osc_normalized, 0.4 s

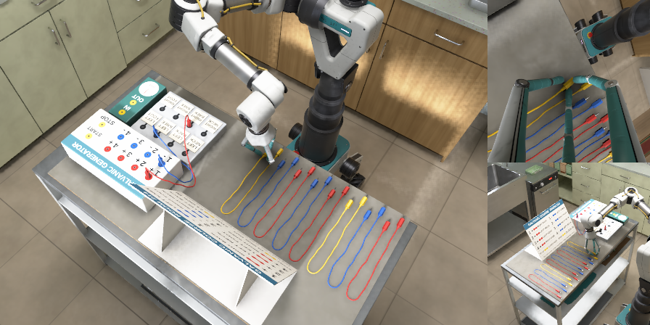R 447 40 25, -26 -3 -97, -56 82 13, 22, tips 0 -18 199, 15 8 199, -15 9 199. Base. Camera 1078 501 1157, -41 -36 -84, -67 74 1

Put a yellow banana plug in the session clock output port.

[0.000, 0.000, 0.000, 0.000, 0.000, 0.000, 0.81, 0.000, 0.029, -0.004, 0.006, 0.007, 0.001, 0.024, -0.013, 0.000, 0.000, 0.000, 0.000]
